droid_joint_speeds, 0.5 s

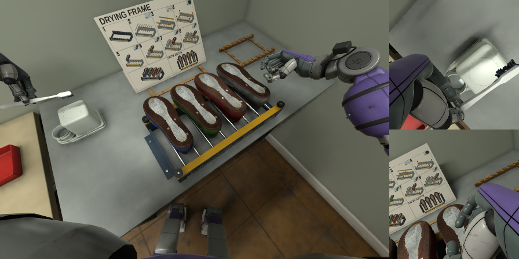R joints 53 50 -27 90 98 -53 20, 544 -182 192, -13 81 -57, 99 12 -5, 13, tips 17 27 107, 17 67 108, 6 44 74, -10 40 66. L joints 78 68 -43 55 72 -115 16, 354 536 197, -72 -43 -55, -42 -36 83, 0, tips 15 -38 124, 22 -53 125, 4 -52 124, -12 -51 121. Torso joints 467. Base. Head 6 63. Camera 132 6 535, 45 5 -89, 10 -100 0

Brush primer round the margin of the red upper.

[0.00, 0.00, 0.00, 0.00, 0.00, 0.00, 0.00, 0.87, 0.000, 0.000, 0.000, 0.000, 0.000, 0.000, 0.000, 0.000, 0.000, 0.000, 0.000, 0.000, -0.03, 0.09, -0.24, 0.05, -0.51, 0.15, -0.35, 1.00, 0.000, 0.000, 0.000, 0.000, 0.000, 0.000, 0.000, 0.000, 0.000, 0.000, 0.000, 0.000, 0.000, 0.000, 0.000, 0.000, 0.00, 0.00]
